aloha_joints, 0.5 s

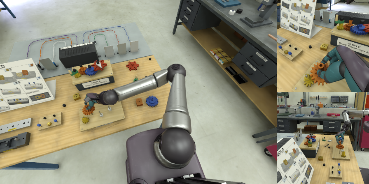R joints 20 95 77 116 38 -43 -70, 394 398 138, -24 57 -79, 92 38 0, 4, tips 15 34 124, 16 61 125, 7 45 63, -10 42 56, -22 42 51. Torso joints 764. Base. Camera 11 143 836, 53 -9 -85, -17 -99 0
[0.343, 1.651, 1.339, 2.028, 0.662, -0.756, -1.218, 0.05, 0.015, 0.034, 0.124, 0.016, 0.061, 0.125, 0.007, 0.045, 0.063, -0.010, 0.042, 0.056, -0.022, 0.042, 0.051, 0.764, 0.000, 0.000, 0.000]

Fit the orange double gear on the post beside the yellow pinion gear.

[0.326, 1.690, 1.330, 2.039, 0.586, -0.836, -1.152, 0.00, 0.017, 0.046, 0.120, 0.018, 0.049, 0.122, 0.007, 0.045, 0.063, -0.011, 0.042, 0.056, -0.021, 0.041, 0.052, 0.764, 0.000, 0.000, 0.000]
